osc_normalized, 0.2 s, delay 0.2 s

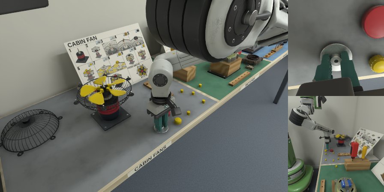R 545 -127 21, 0 0 -100, 1 -100 0, 19. Base. Camera 175 215 531, 65 -48 -59, -63 -78 -7

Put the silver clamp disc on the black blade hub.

[0.025, 0.013, 0.282, -0.001, -0.002, -0.051, 0.81, 0.000, 0.000, 0.000]
